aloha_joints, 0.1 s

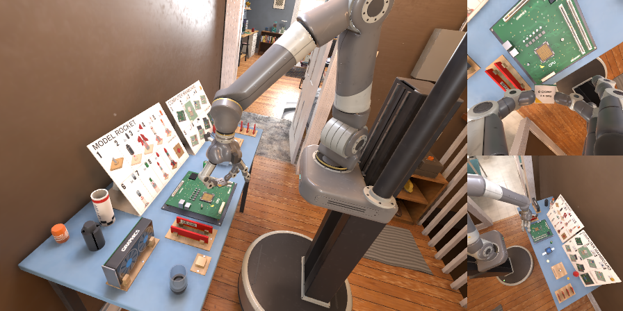R joints -46 15 -23 126 -3 47 132, 431 179 154, -1 0 -100, -61 -80 0, 32, tips 0 -29 158, 30 96 176, 0 26 160, -30 98 175. Torso joints 735. Base. Camera 283 764 672, 16 -82 -55, -96 -26 11
[-0.809, 0.258, -0.396, 2.203, -0.057, 0.826, 2.310, 0.21, 0.000, -0.029, 0.158, 0.030, 0.096, 0.176, 0.000, 0.026, 0.160, -0.030, 0.098, 0.175, 0.735, 0.000, 0.000, 0.000]

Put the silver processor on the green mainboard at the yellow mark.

[-0.799, 0.274, -0.462, 2.240, -0.006, 0.778, 2.503, 0.11, 0.000, -0.025, 0.156, 0.030, 0.095, 0.176, 0.000, 0.019, 0.157, -0.030, 0.098, 0.175, 0.735, 0.000, 0.000, 0.000]
